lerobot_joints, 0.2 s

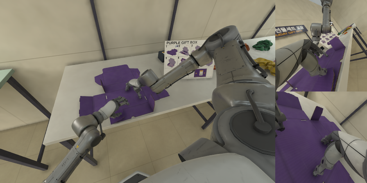R joints 78 69 -117 114 12 -31 96, 612 -253 816, 4 0 -100, 94 34 4, 104, tips 8 -12 132, 25 113 135, 6 113 136, -11 113 132. L joints 20 19 -51 118 35 -34 -5, 492 -133 850, 24 -62 -75, -26 70 -66, 59, tips 13 -16 134, 25 -91 135, 7 -91 135, -11 -92 131. Torso joints 687. Base. Head -27 46. Camera 120 -36 1387, 62 -32 -72, -46 -89 0
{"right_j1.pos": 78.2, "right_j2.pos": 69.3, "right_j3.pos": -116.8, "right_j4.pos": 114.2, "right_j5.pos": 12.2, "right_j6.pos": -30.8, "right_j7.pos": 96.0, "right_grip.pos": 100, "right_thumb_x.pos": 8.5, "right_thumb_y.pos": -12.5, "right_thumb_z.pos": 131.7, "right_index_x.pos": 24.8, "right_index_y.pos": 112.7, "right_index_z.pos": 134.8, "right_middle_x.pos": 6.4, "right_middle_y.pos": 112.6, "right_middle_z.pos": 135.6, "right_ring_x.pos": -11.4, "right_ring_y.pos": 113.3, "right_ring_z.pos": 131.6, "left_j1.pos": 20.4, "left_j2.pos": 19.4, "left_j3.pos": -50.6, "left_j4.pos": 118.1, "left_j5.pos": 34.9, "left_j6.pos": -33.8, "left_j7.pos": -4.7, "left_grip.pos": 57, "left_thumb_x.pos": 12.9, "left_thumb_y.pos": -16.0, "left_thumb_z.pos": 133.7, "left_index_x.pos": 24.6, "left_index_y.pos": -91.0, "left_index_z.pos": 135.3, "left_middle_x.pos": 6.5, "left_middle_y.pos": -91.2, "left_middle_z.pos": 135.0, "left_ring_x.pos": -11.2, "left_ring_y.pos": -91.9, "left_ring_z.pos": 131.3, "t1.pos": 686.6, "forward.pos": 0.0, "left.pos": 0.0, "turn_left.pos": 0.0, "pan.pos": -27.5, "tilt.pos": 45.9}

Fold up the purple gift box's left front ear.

{"right_j1.pos": 76.9, "right_j2.pos": 68.3, "right_j3.pos": -116.7, "right_j4.pos": 112.8, "right_j5.pos": 12.3, "right_j6.pos": -30.2, "right_j7.pos": 96.5, "right_grip.pos": 91, "right_thumb_x.pos": 9.6, "right_thumb_y.pos": -6.3, "right_thumb_z.pos": 133.2, "right_index_x.pos": 24.7, "right_index_y.pos": 112.1, "right_index_z.pos": 135.4, "right_middle_x.pos": 5.5, "right_middle_y.pos": 115.6, "right_middle_z.pos": 135.6, "right_ring_x.pos": -11.4, "right_ring_y.pos": 113.4, "right_ring_z.pos": 131.5, "left_j1.pos": 20.4, "left_j2.pos": 19.2, "left_j3.pos": -50.6, "left_j4.pos": 117.6, "left_j5.pos": 35.4, "left_j6.pos": -33.2, "left_j7.pos": -4.8, "left_grip.pos": 59, "left_thumb_x.pos": 12.9, "left_thumb_y.pos": -15.0, "left_thumb_z.pos": 133.7, "left_index_x.pos": 24.6, "left_index_y.pos": -89.0, "left_index_z.pos": 135.3, "left_middle_x.pos": 6.5, "left_middle_y.pos": -89.2, "left_middle_z.pos": 135.0, "left_ring_x.pos": -11.2, "left_ring_y.pos": -89.9, "left_ring_z.pos": 131.3, "t1.pos": 685.0, "forward.pos": 0.0, "left.pos": -0.1, "turn_left.pos": 0.0, "pan.pos": -27.3, "tilt.pos": 45.9}
